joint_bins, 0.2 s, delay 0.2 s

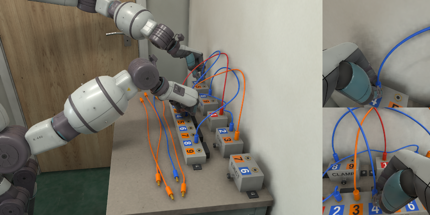R joints 35 12 -6 100 14 -73 44, 778 -193 893, 19 44 -88, 90 -43 -2, 0, tips 17 47 152, 24 71 155, 9 56 79. L joints 93 28 -98 78 35 -53 119, 915 62 915, 28 -39 -88, -82 -58 0, 0, tips 21 -46 153, 24 -72 156, 9 -56 78. Torso joints 525. Camera 537 -1015 1372, 16 87 -47, 98 -19 -2

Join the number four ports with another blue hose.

128 128 128 128 128 128 128 0 128 128 128 128 128 128 128 128 128 128 128 128 128 128 128 128 0 128 128 128 128 128 128 128 128 128 128
